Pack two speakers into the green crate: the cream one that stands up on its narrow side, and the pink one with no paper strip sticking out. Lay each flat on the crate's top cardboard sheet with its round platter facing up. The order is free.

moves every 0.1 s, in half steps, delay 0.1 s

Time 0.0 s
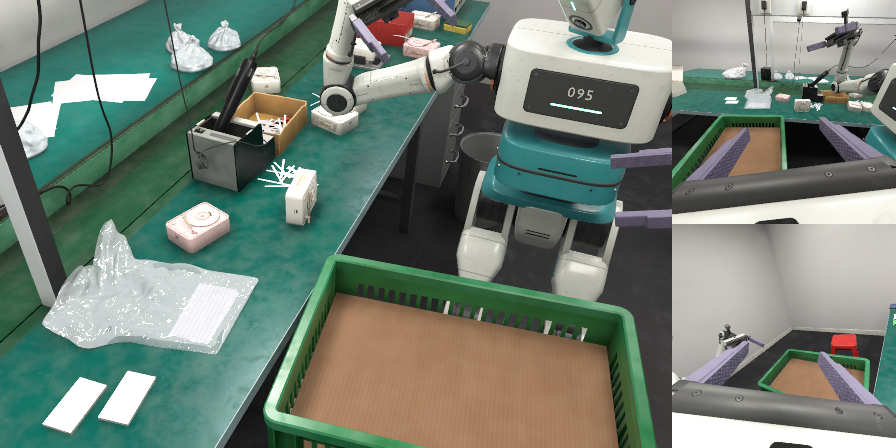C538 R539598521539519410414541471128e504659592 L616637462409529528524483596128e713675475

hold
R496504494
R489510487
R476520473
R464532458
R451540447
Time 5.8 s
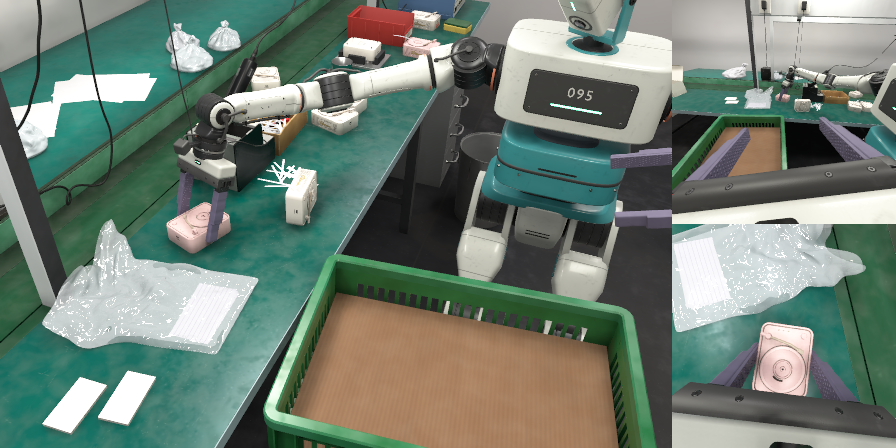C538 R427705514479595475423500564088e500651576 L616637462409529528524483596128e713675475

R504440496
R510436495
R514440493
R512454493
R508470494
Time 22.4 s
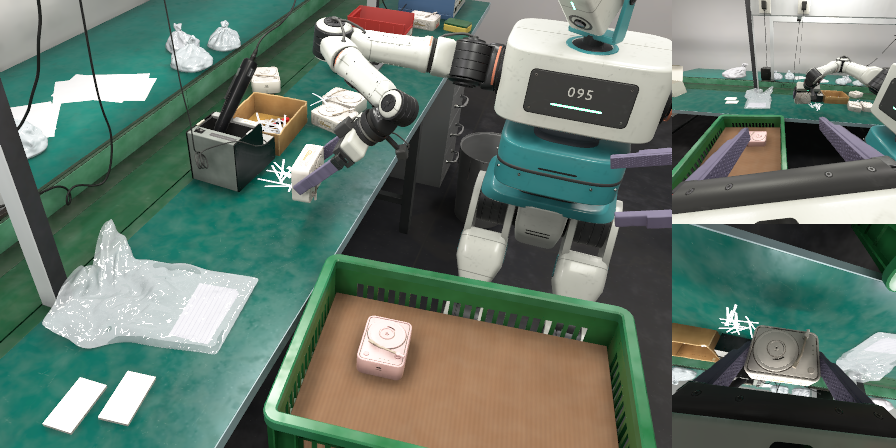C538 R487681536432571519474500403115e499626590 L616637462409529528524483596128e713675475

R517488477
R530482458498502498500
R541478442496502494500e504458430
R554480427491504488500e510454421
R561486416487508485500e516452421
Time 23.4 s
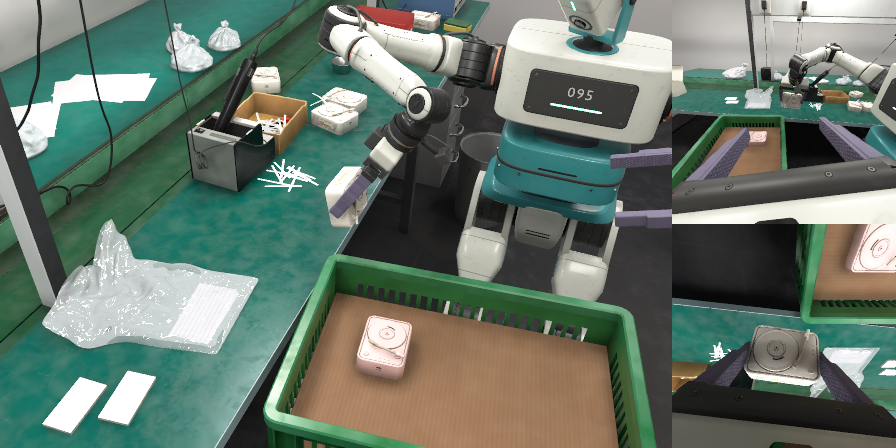C538 R510676504451587512462492408115e504610561 L616637462409529528524483596128e713675475

R558502421476512471500e510500469
R558502421478512471500
R556500421478512473500
R556502421476514473500
R558500421476514471500
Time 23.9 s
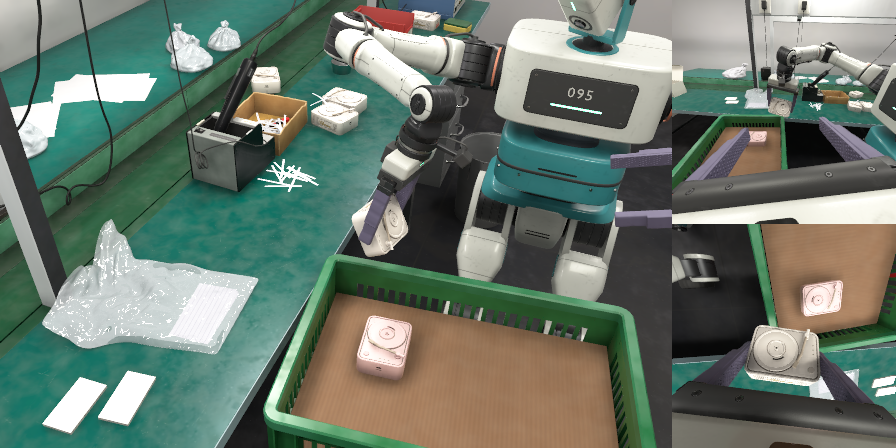C538 R526677483476597498448486416115e508610551 L616637462409529528524483596128e713675475

R558500421476512471500
R556498419476512473500
R556498419476514473500
R556498419478514473500
R556498419478512471500
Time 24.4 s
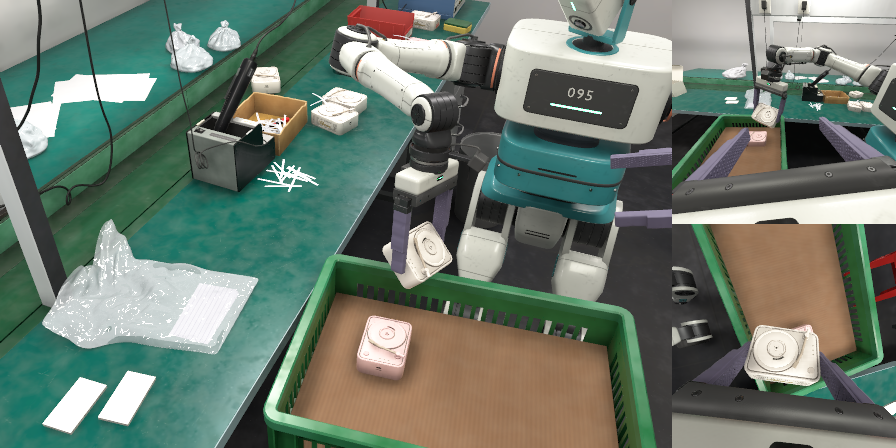C538 R542677461501598479434485426115e510614543 L616637462409529528524483596128e713675475

R556500419476512471500
R552510421476514473500
R550522425476514473500
R546538431476514473500
R539554438476514473500
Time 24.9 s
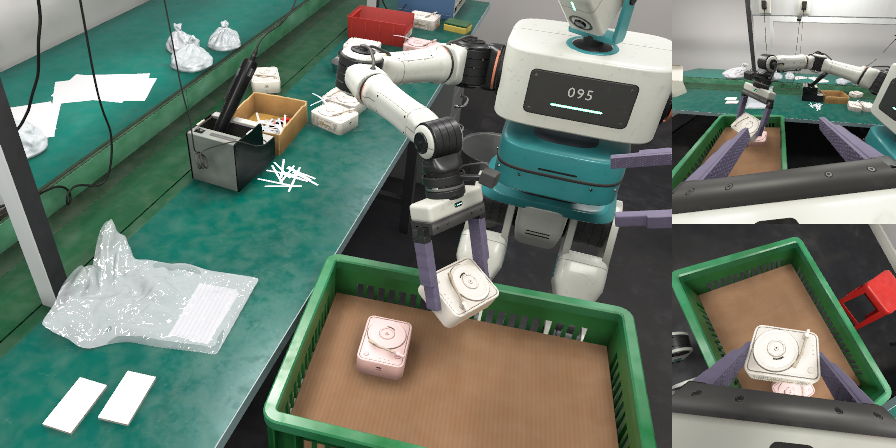C538 R557680439522589459422491438115e513622536 L616637462409529528524483596128e713675475

R531572448478512473500
R526588458481510477500
R516596471483508483500
R509598483487506489500e506554498
R504594492494504494500e510550497
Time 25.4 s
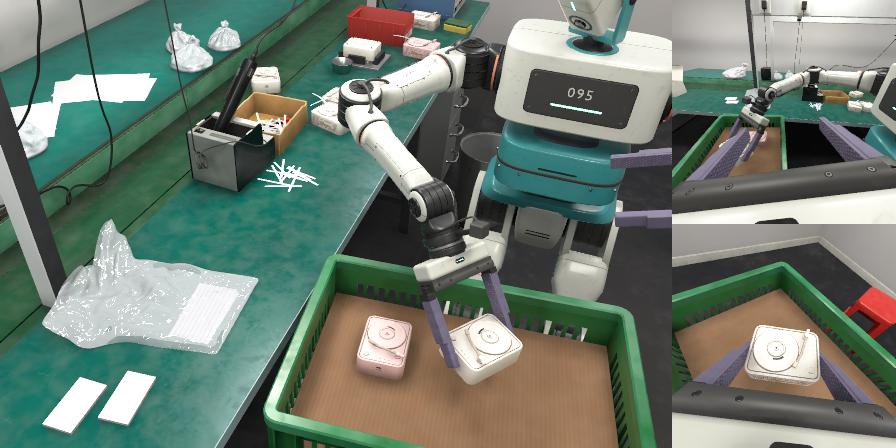C538 R566700426535574442415499447115e514639534 L616637462409529528524483596128e713675475

R500582496498502498500e512542495
R498562500
R498540502
R498524500
R498516502
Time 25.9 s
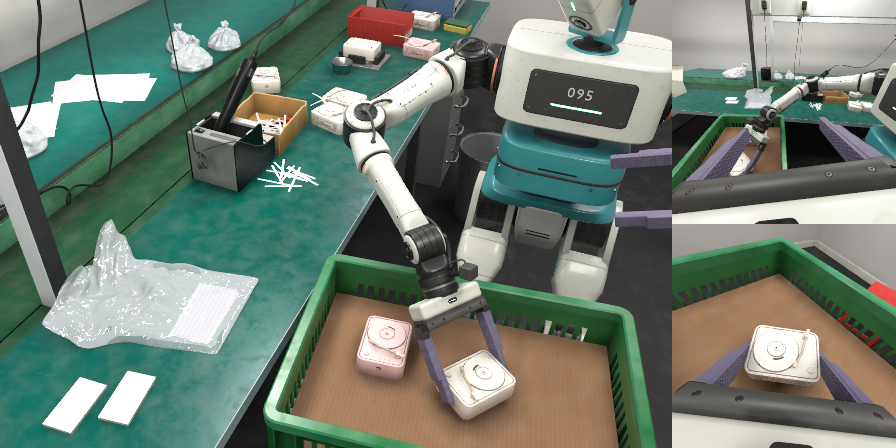C538 R567720425536571440414500449115e517649532 L616637462409529528524483596128e713675475

R498506500
hold
hold
R500504500
R500508500
R500510500
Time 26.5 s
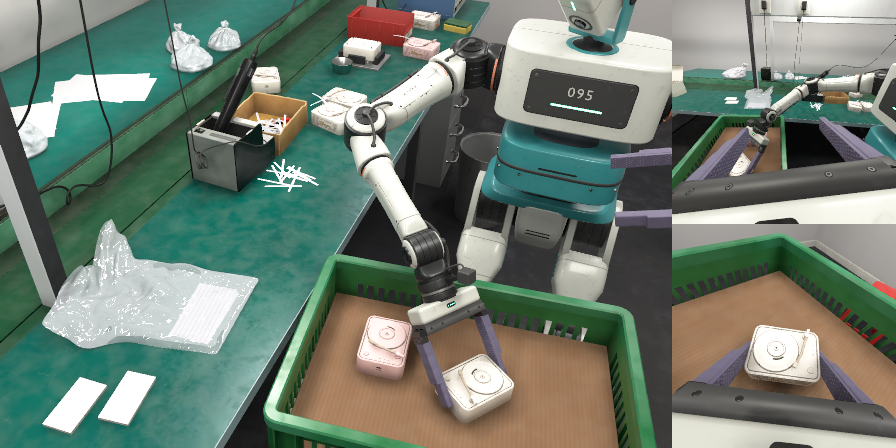C538 R567722425536571439414500449115e517650532 L616636462408529528524483596128e713675475

R500500500500500500500
hold
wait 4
R500500500500500500513
hold
hold
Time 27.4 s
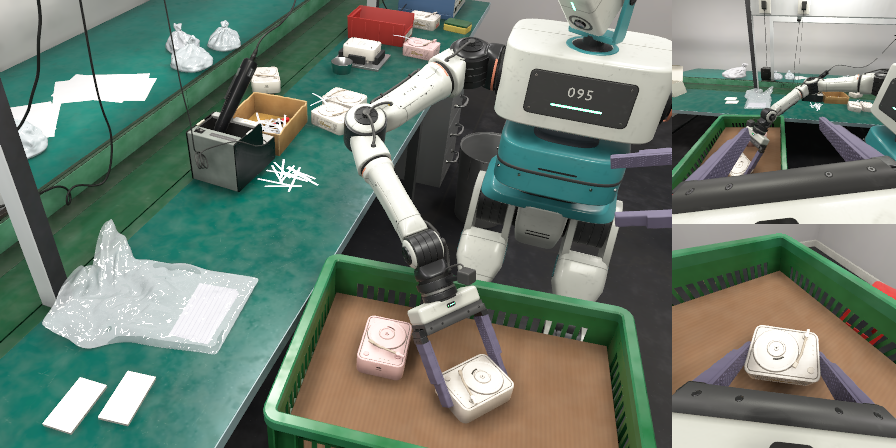C538 R567722425536571439414500449115e517650532 L616637462409529528524483596128e713675475

hold
hold
R498492504
R496482506
R493470510
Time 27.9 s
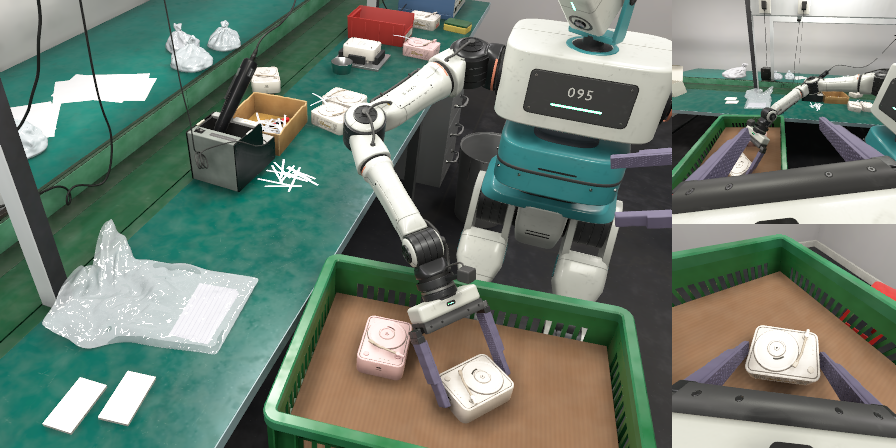C538 R567720425536571439414500449128e516649533 L616637462409529528524483596128e713675475

R493460512
R491444517
R487428523
R483414527
R484408529500500500500
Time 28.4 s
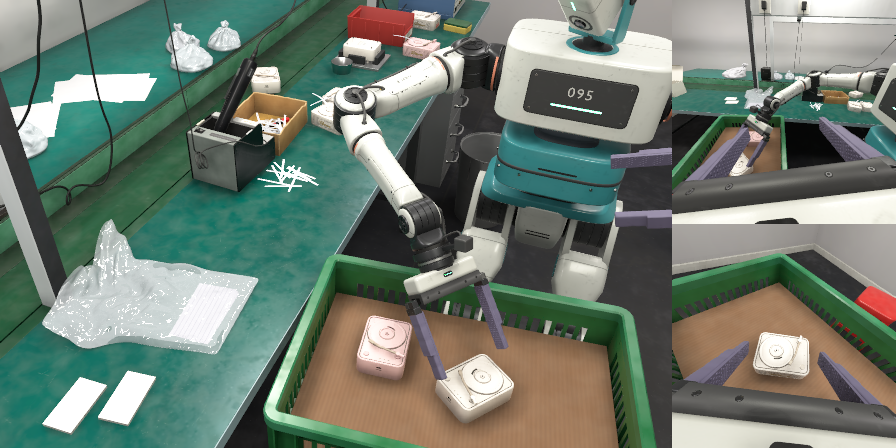C538 R564705430536571439414500449128e511643538 L616637462408529528524483596128e713675475

R484404531
R482404531e480454533
R484412529
R487424525
R491444519
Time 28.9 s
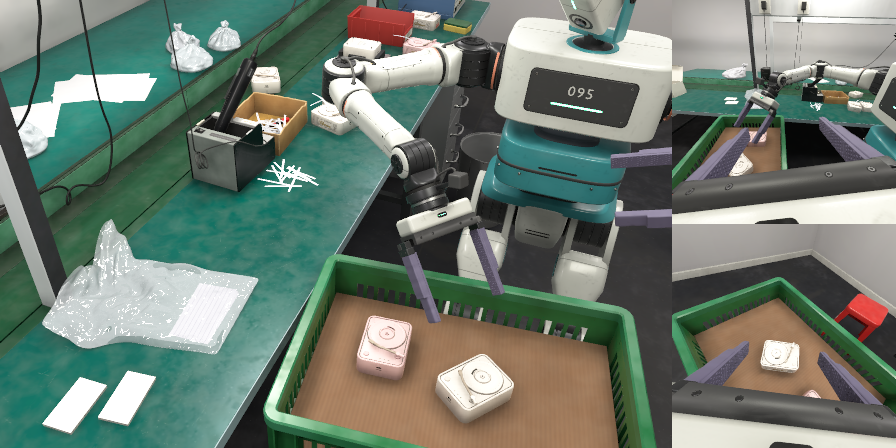C538 R559680438536570439414500449128e505631548 L616637462408529528524483596128e713675476

R493462510
R496482504
hold
R500500500
R500500500
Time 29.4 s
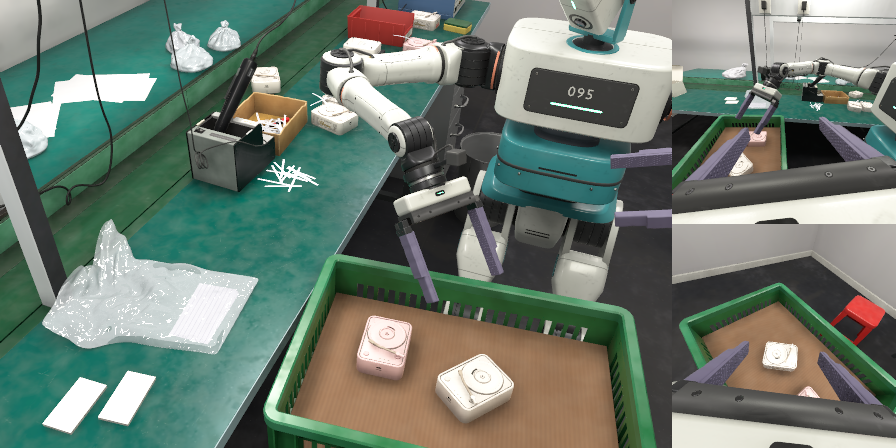C538 R558673440536571439414500449128e504628551 L616637462409529528524483596128e713675476

hold
hold
hold
hold
hold
